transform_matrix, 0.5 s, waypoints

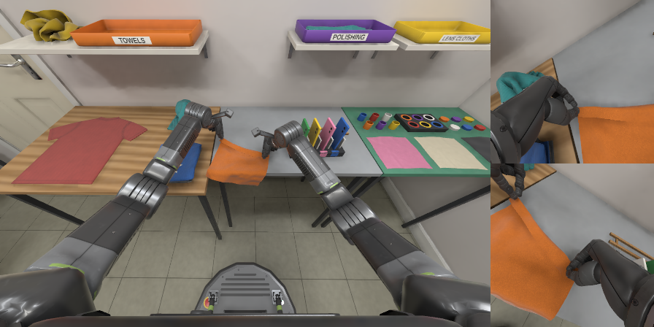R 596 -85 15, -10 21 -97, 99 0 -10, 0, tips 14 41 124, 17 50 125, 6 45 63, -10 43 56, -22 42 51. L 691 110 47, 0 -17 -98, -100 0 0, 0, tips 16 -38 123, 17 -53 124, 6 -45 63, -10 -43 56, -22 -42 51. Base. Head 0 47. Camera 106 0 564, 63 0 -78, 0 -100 0
right matrix: 0.021 0.995 -0.101 0.596 0.979 0.001 0.205 -0.085 0.204 -0.103 -0.974 0.015; gripper: 0.000; thumb: 0.014 0.041 0.124; index: 0.017 0.050 0.125; middle: 0.006 0.045 0.063; ring: -0.010 0.043 0.056; little: -0.022 0.042 0.051
left matrix: 0.001 -1.000 0.002 0.691 -0.985 -0.001 -0.173 0.110 0.173 -0.001 -0.985 0.047; gripper: 0.000; thumb: 0.016 -0.038 0.123; index: 0.017 -0.053 0.124; middle: 0.006 -0.045 0.063; ring: -0.010 -0.043 0.056; little: -0.022 -0.042 0.051
base: 0.000 0.000 0.000
head: -0.001 0.822

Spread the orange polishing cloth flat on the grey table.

right matrix: 0.022 0.995 -0.100 0.610 0.979 -0.001 0.205 -0.091 0.204 -0.103 -0.974 0.014; thumb: 0.016 0.054 0.120; index: 0.019 0.040 0.121; ring: -0.010 0.043 0.057
left matrix: 0.001 -1.000 0.001 0.691 -0.985 -0.001 -0.173 0.110 0.173 -0.001 -0.985 0.047; thumb: 0.016 -0.047 0.120; index: 0.018 -0.045 0.121; ring: -0.010 -0.042 0.056
